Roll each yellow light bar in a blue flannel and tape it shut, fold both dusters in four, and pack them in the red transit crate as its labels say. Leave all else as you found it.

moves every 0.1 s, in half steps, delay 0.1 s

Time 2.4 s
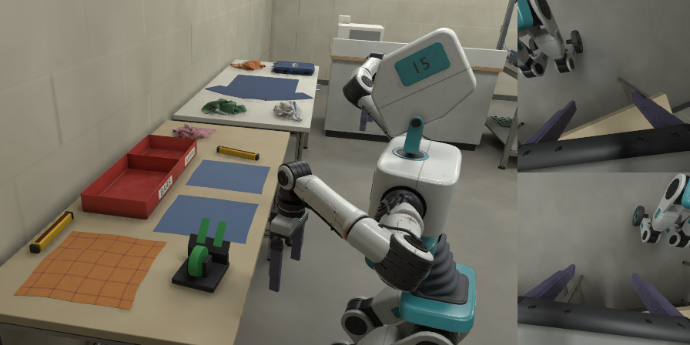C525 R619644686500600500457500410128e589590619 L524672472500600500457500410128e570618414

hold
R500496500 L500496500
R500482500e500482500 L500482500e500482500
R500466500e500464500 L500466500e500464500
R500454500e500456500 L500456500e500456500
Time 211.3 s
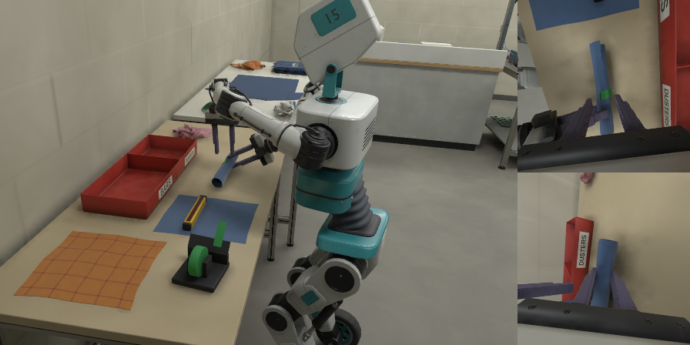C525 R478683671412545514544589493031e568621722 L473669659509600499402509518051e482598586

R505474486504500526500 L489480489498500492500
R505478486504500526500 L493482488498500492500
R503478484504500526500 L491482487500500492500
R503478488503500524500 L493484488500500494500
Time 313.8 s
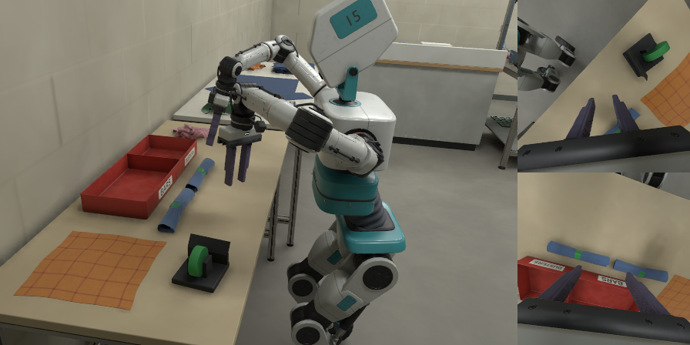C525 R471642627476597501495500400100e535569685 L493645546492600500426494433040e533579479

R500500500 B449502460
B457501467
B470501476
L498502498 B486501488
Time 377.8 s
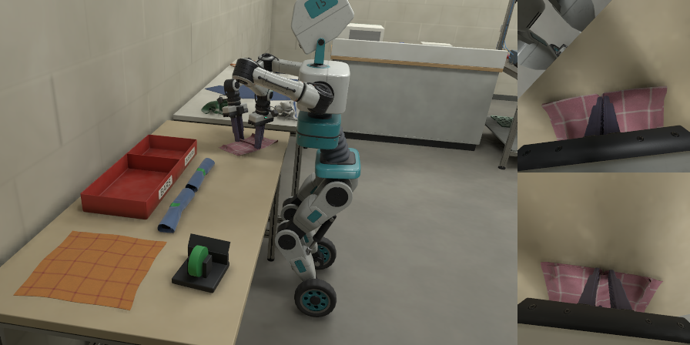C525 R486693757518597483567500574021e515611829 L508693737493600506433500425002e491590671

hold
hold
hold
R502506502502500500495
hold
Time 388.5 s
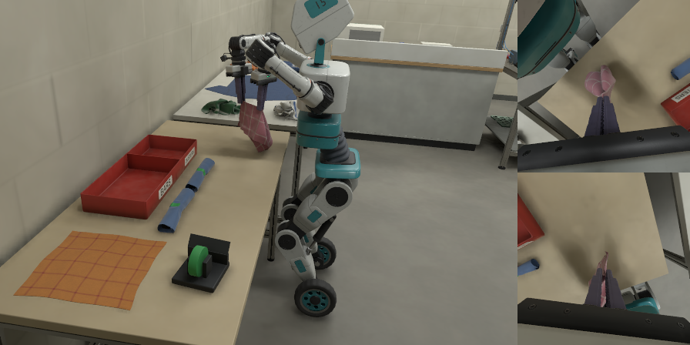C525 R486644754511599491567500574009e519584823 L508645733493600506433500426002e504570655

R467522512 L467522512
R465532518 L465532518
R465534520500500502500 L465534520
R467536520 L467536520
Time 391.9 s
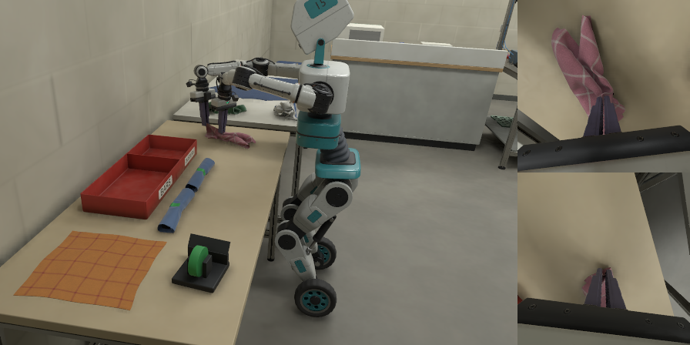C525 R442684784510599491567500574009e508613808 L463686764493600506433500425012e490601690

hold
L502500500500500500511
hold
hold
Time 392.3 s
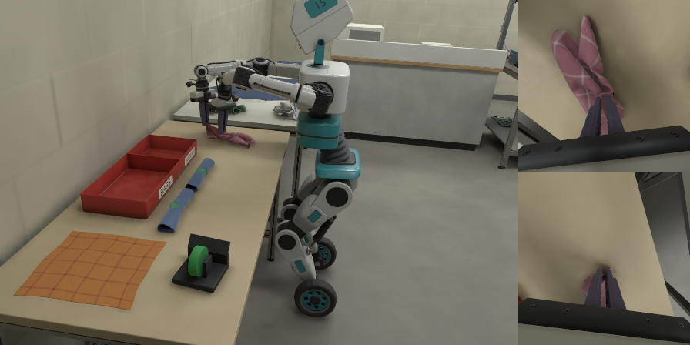C525 R442684784510599491567500574009e508613808 L463686764494600506433500426011e490601690

L498500500
hold
hold
L502502500500502500512
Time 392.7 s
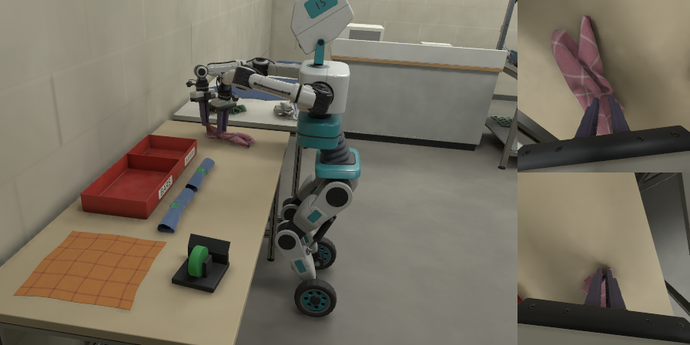C525 R442684784510599491567500574009e508613808 L463686764493600506433500425022e490601690

hold
L500498500500500500500
L502480498e502484498
L506460494e504470492
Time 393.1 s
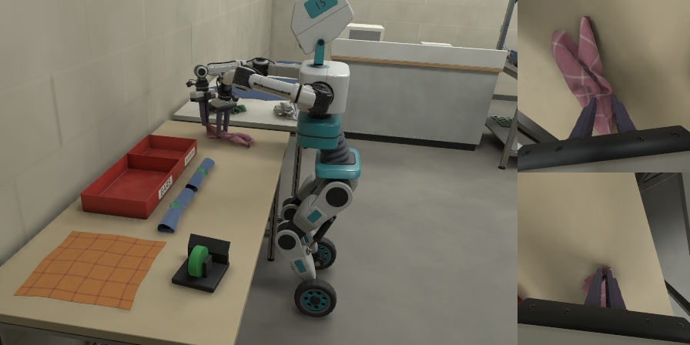C525 R442684784510599491567500574009e508613808 L463685764494600506433500426034e490600690

L509454489e505466484
L515458487
L525466478
L538474468
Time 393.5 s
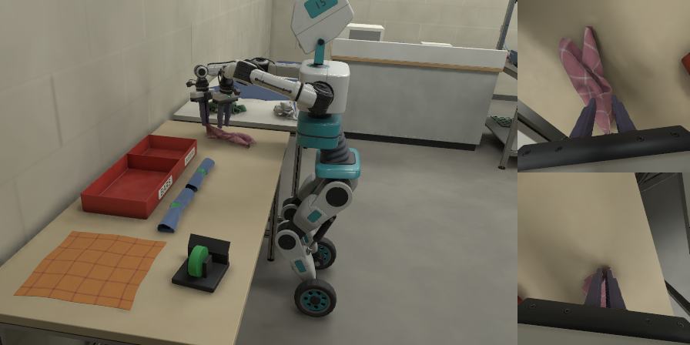C525 R442685784510599491567500574009e508613808 L466676761493600506433500426034e491593685

L547480457
L555486453
L557488450
L557488448e511472451
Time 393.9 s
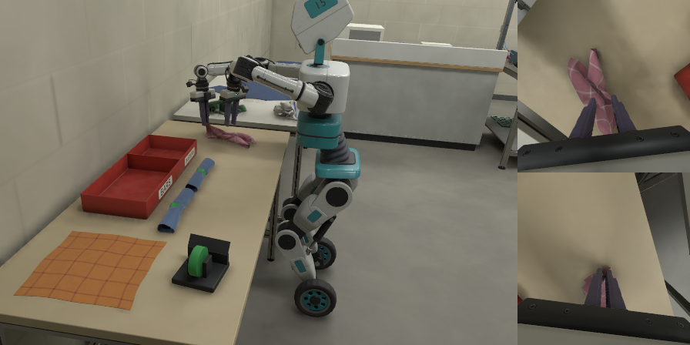C525 R442684784510599490567500574009e508613808 L477672752493600506433500426034e492587673

L557490448e513472453
L553490453
L532494472
L511498491
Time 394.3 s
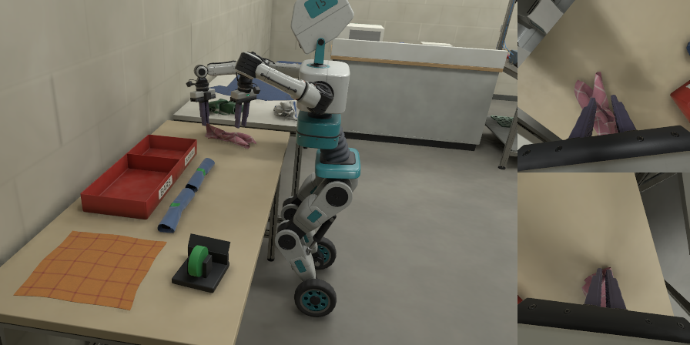C525 R442684784510599491567500574009e508613808 L489669741493600507433500426034e495582664

hold
hold
R500502500500500500505 L506514496498504496500
R500504500500500500518 L513526491496506494504
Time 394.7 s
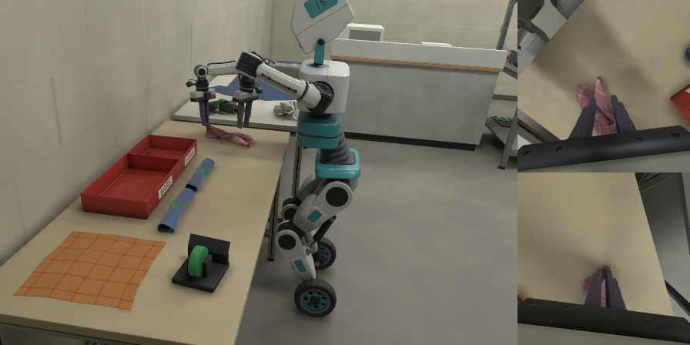C525 R442684784510599491567500574009e508613808 L490669741494600506433500426034e494583664

R500506500 L517530491494506494500
R500506500500500500531 L518530493494508496506
R500506500 L517530491494508496500
L515530491496506494500
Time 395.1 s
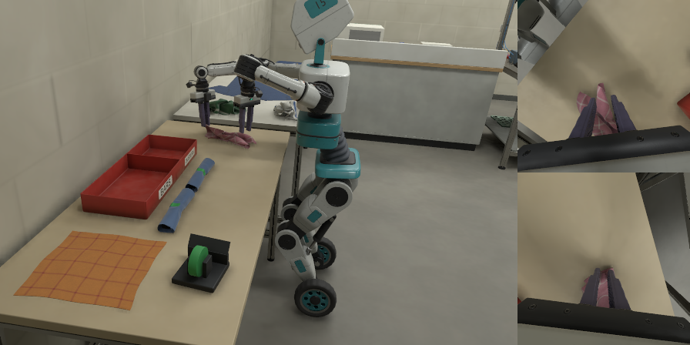C525 R442686784510599491567500574038e508614808 L493676739498600502429500430040e493586666

R502490498500506500500 L510528493498504496500
R506476496500514500500 L506526496
R506470496500518500500 L506526498e498506506
R506470494500518500500e503476514 L504524498
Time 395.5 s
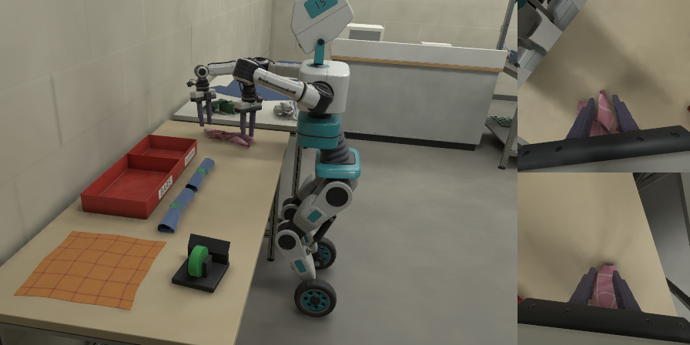C525 R442683784509599490572500569040e508611810 L496682737500600500427500432040e492589667

R506470494500516500500e505476514 L502524498
R508470494500516500500e503476512 L502526498
R508470494500518498500 L504526498
R508472496500518500500 L504522498
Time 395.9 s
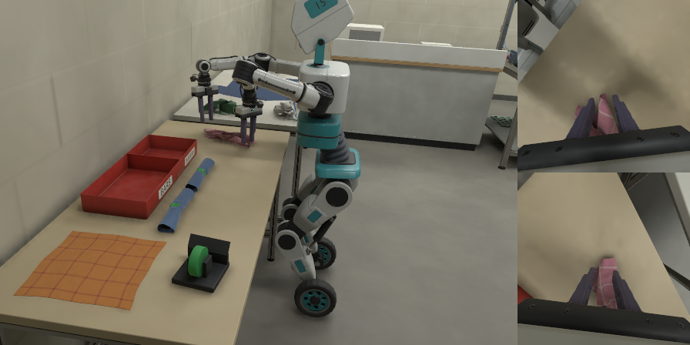C525 R444676782508599489581500559040e510606813 L496688737500600500427500432040e491591668

R514480499502520500500 L502518498
R524488505504526502500 L500512500
R528492506504528502500 L500508500
R531492508504528502500 L500508502
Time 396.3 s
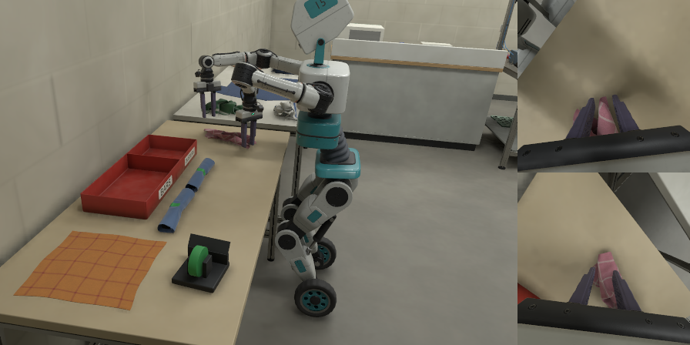C525 R448672782505599490590500544040e513602821 L496692737500600500427500432040e490593668

R528492506504528502500 L500508500
R528492506504528500500 L500508500
R528492506506528500500 L500508500
R529492508506528502500e519474523 L500508500500500500495
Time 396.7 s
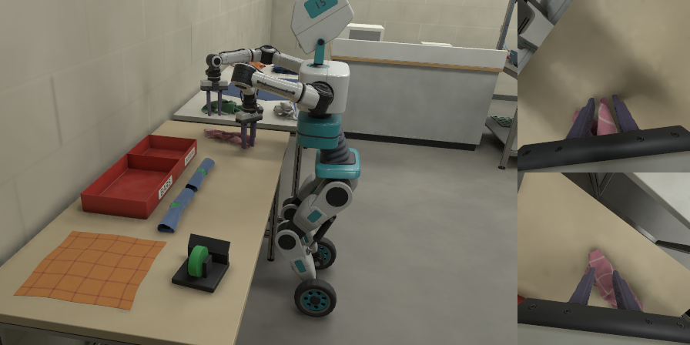C525 R454670784502600493597500523040e517599828 L497693737500600500427500432040e490594669

R532494506504530500500
R534496504502534498500 L500500500500500500491
R534500504500536498500
R536500504500534498500 L500500500500500500495
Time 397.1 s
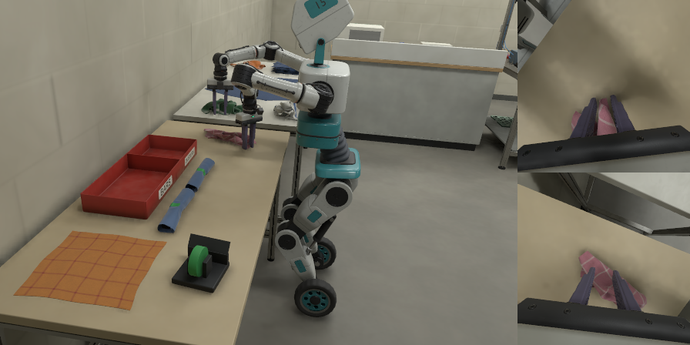C525 R461669785500600495600500499040e522595834 L497694737500600500427500432031e490594669

R536498504502534498500
R536498502502536498500 L500502500500500500496
R536500502502536498500
R536500504502534500500e519484515 L500502500500500500494
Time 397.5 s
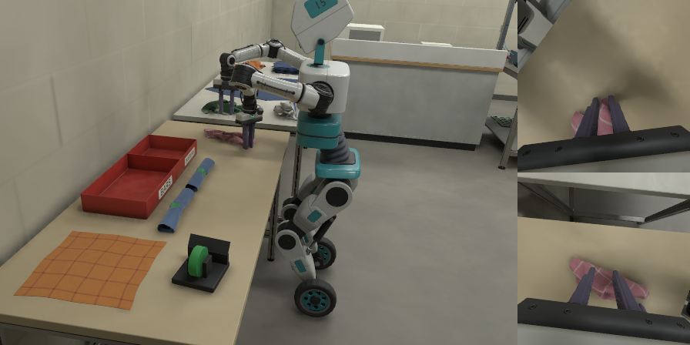C525 R469669786500600496596499472040e526593838 L497694737500600500427500432022e490595669

R536498504502534498500e519484515
R536496504500536498500e517486513 L500502500500500500496
R534500504500536498500
R534500504502534498500 L500502500500500500497
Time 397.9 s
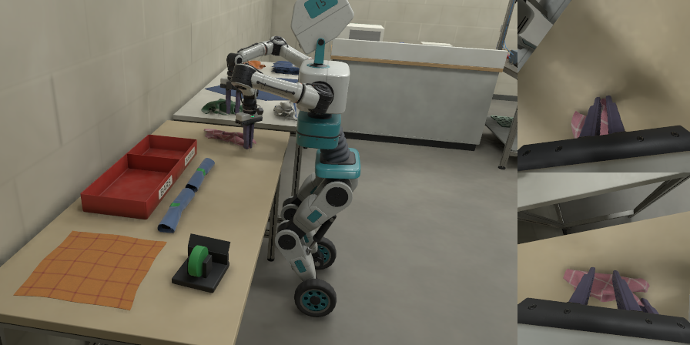C525 R477669786499600498585499447040e530589842 L496694737500600500427500432012e490595669

R536500504502534498500
R536498504502534500500 L500502500500500500495
R536498502502536498500
R536498502500536498500 L500502500500500500495
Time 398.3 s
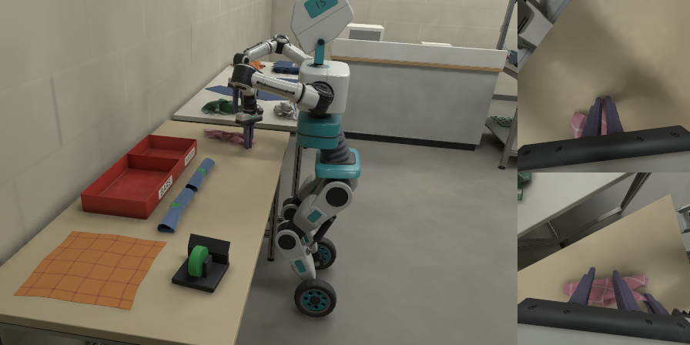C525 R485668787499600499568500427040e534588845 L497694737500600500427500432009e490595669

R536498504500534498500e521484511 L500502500500500500495
R534500504502534498500e516486507
R530500498502536498500e510490503
R524500497500534500500
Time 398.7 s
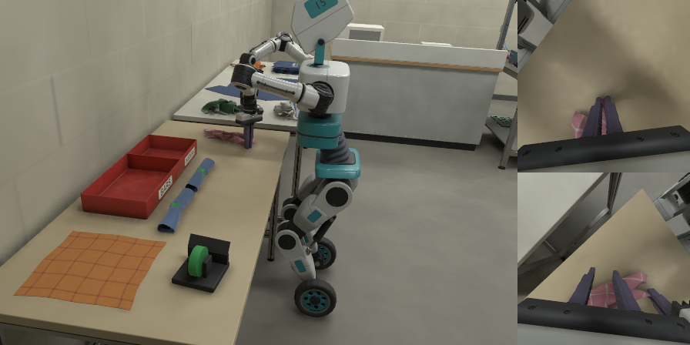C525 R493668788500600500546500411040e537585847 L497694737500600500427500432008e490595669

R514500497500520500500
hold
hold
hold
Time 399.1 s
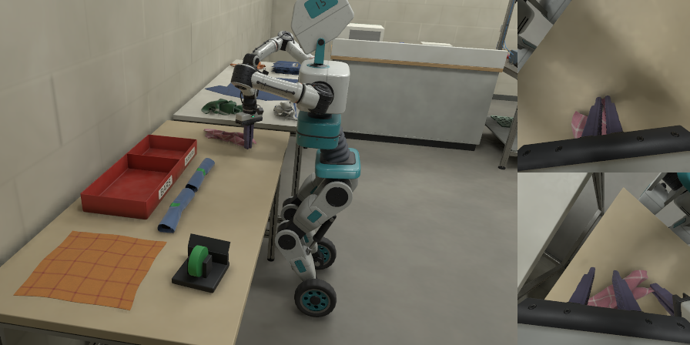C525 R496668787500600500534500406040e538584847 L497694737500600500427500432008e490595669

hold
hold
R500498500
hold
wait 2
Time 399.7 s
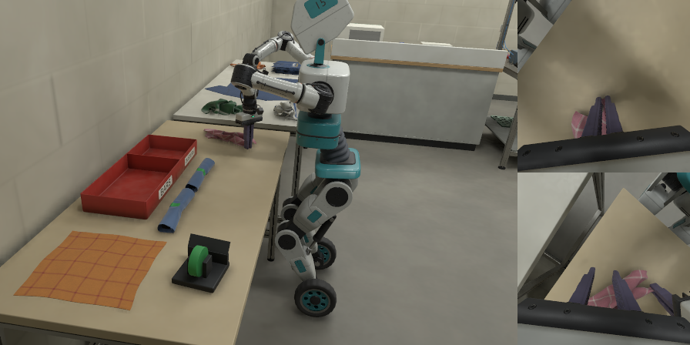C525 R496668787500600500534500406040e538584847 L497694737500600500427500432008e490595669

R507504488500514500500 L492492493500504500500
R515508475500528500500 L485484483500508500500
R516508471500532500500 L483480481500510500500
R516508471500532500500 L483480481500510500500
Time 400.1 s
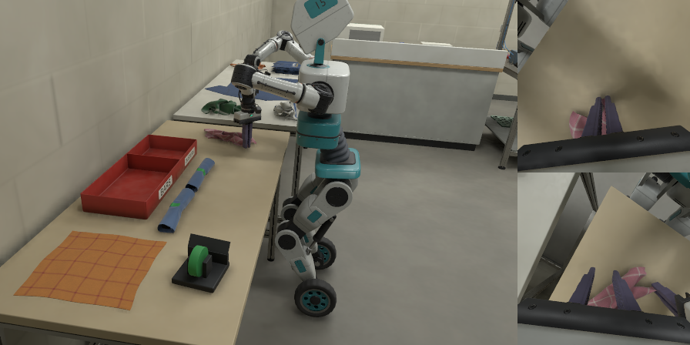C525 R498669784500600500521500402040e537584846 L494692734500600500424500435008e490594667

R514510469500532500500 L479482479500510500500
R512510463500532500500 L474486476500512500500
R510512461500532500500e480486469 L470492472500514500500
R506512460498534500500e478486465 L466494470500516500500e506496472
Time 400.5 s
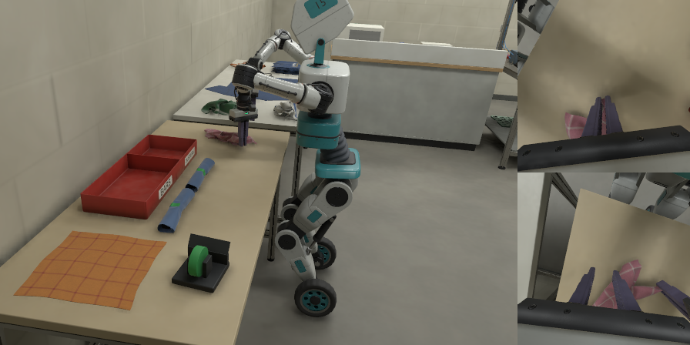C525 R501672775500600501493501400040e532581839 L489688729500600500418501443008e491593658

R505512458498534500500e478490465 L466494468498516500500
R505512458500534500500e476492463 L466494468498516502500
R503512458500534500500e478492461 L464496468500516502500
R503512458498534500500e480492461 L464494468500516500500
